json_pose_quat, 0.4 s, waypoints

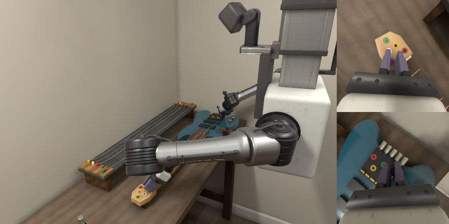R 386 -606 958, 43 -51 -74, -76 -65 0, 13. L 481 233 960, 53 41 -74, 62 -78 0, 15. Base. Camera 41 924 1619, 40 -83 -39, -91 -42 -4
{"right": {"position": [0.386, -0.606, 0.958], "rotation": [0.153, 0.847, -0.391, 0.326], "gripper": 0.013}, "left": {"position": [0.481, 0.233, 0.960], "rotation": [0.117, -0.881, -0.308, -0.339], "gripper": 0.015}, "base": [0.000, 0.000, 0.000]}

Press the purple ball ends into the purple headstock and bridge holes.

{"right": {"position": [0.386, -0.607, 0.962], "rotation": [0.151, 0.848, -0.389, 0.328], "gripper": 0.025}, "left": {"position": [0.480, 0.233, 0.963], "rotation": [0.118, -0.881, -0.307, -0.339], "gripper": 0.024}}
